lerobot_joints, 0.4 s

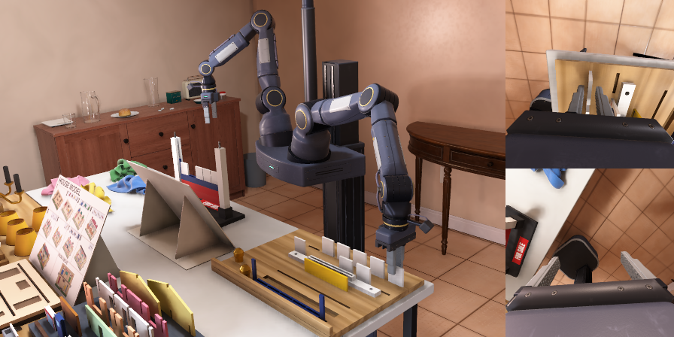R joints 4 -6 -30 119 -24 56 10, 269 -410 298, 0 0 -100, -52 -85 0, 110. L joints 99 55 34 57 144 -56 41, 121 762 64, 0 -1 -100, 95 30 0, 20. Torso joints 586. Base. Camera 865 1778 737, -32 -90 -29, -93 35 -7
{"right_j1.pos": 3.5, "right_j2.pos": -5.7, "right_j3.pos": -29.7, "right_j4.pos": 119.5, "right_j5.pos": -23.6, "right_j6.pos": 56.3, "right_j7.pos": 9.9, "right_grip.pos": 100, "left_j1.pos": 98.9, "left_j2.pos": 55.4, "left_j3.pos": 33.9, "left_j4.pos": 57.2, "left_j5.pos": 143.5, "left_j6.pos": -56.1, "left_j7.pos": 41.0, "left_grip.pos": 18, "t1.pos": 586.0, "forward.pos": 0.0, "left.pos": 0.0, "turn_left.pos": 0.0}

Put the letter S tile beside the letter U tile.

{"right_j1.pos": 3.5, "right_j2.pos": -5.7, "right_j3.pos": -29.7, "right_j4.pos": 119.5, "right_j5.pos": -23.6, "right_j6.pos": 56.3, "right_j7.pos": 9.9, "right_grip.pos": 100, "left_j1.pos": 98.6, "left_j2.pos": 56.9, "left_j3.pos": 33.5, "left_j4.pos": 56.4, "left_j5.pos": 143.1, "left_j6.pos": -55.3, "left_j7.pos": 41.0, "left_grip.pos": 0, "t1.pos": 586.1, "forward.pos": 0.1, "left.pos": 0.1, "turn_left.pos": 0.0}
